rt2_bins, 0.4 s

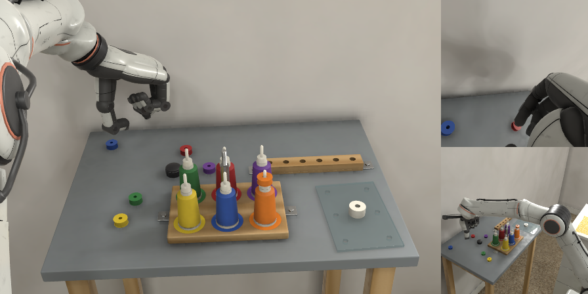R 799 10 91, 0 -1 -100, 72 -69 1, 18, tips 24 39 154, 24 94 156, 9 62 105, -14 57 94, -30 55 85. Camera -87 -207 627, 83 6 -55, 4 -100 -5

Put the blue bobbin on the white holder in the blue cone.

0 165 173 92 128 128 108 222 128 128 128 128 128 128 128 128 128 128 128 128 128 128 128
